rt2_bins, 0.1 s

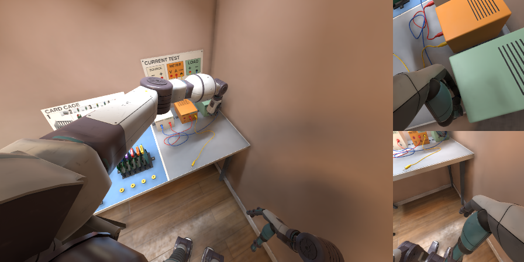R 230 -201 -21, -34 45 -82, 93 4 -36, 119, tips 21 -14 152, 30 130 154, 6 130 154. L 894 120 48, 54 -33 -77, 63 -45 64, 0, tips 23 -45 132, 27 -68 135, 9 -55 79. Base. Head 19 49. Camera 98 23 724, 62 21 -76, 32 -95 0

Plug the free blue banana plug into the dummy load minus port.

0 128 128 128 128 128 128 0 128 128 128 128 128 128 128 128 128 129 130 129 128 128 128 255 128 128 128 128 128 128 128 128 128 128 128 128 128 128
